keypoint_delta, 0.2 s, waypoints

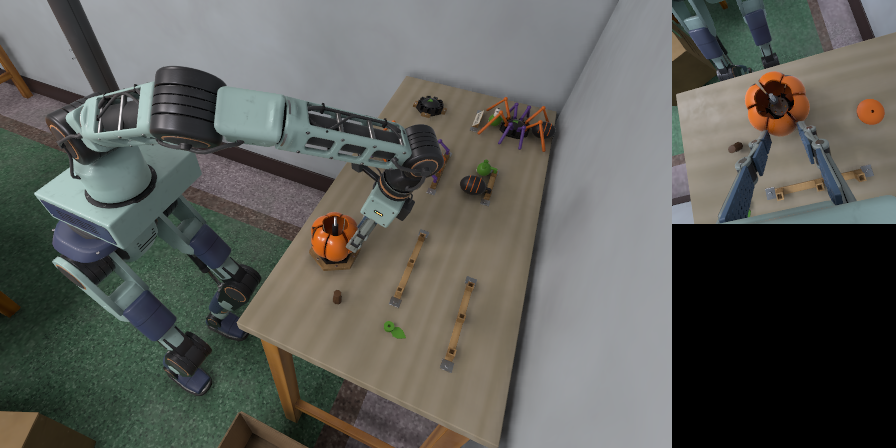R 60 670 541, -29 95 15, 42 -1 91, 47. Base. Camera 1569, 1 76 65, 100 -1 0

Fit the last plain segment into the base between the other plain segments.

R500508502503499501498501491 B500500500
